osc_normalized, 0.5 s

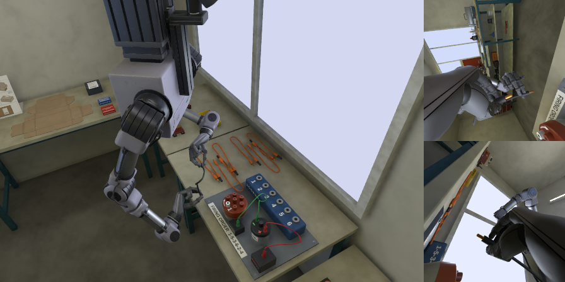R 104 -13 940, 84 52 14, -54 78 33, 12, tips 15 32 125, 22 60 125, 5 57 126, -11 40 66, -27 38 59. L 102 78 1052, 43 -74 -51, 87 50 0, 8, tips 13 -35 124, 21 -58 126, 5 -58 124, -12 -43 56, -28 -41 51. Base. Camera 416 -835 1983, -21 74 -64, 97 22 -6

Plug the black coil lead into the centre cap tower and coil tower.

[0.000, 0.000, 0.000, 0.000, 0.000, 0.000, 1.00, 0.006, 0.080, -0.023, 0.000, -0.027, -0.005, 0.000, -0.021, -0.007, 0.001, 0.001, -0.017, 0.002, -0.002, -0.015, 0.000, 0.000, 0.000, 0.000, 0.000, 0.000, 1.00, 0.000, 0.000, 0.000, 0.000, 0.000, 0.000, 0.000, 0.000, 0.000, 0.000, 0.000, 0.000, 0.000, 0.000, 0.000, 0.000, 0.000, 0.000]
